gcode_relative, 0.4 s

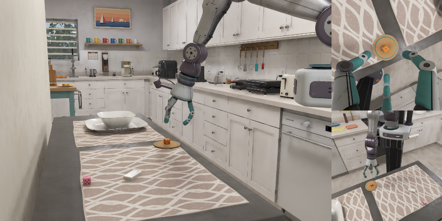R 525 -10 101, 33 -1 -94, -12 -99 -3, 69, tips 0 -41 123, 36 21 123, -35 20 123. Camera 102 890 291, 44 -88 -16, -89 -45 0

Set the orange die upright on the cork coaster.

M2
